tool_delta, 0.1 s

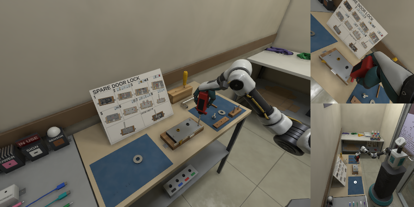R 220 453 581, -3 100 -1, -77 -2 64, 35, tips 14 21 124, 24 71 126, 7 72 125, -10 43 56, -22 42 50. Base. Camera 1452, -2 61 79, 100 3 0

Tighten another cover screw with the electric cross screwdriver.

R500499505501500500485t506545481i497476492m498476490r500500500l501499500 B500500500
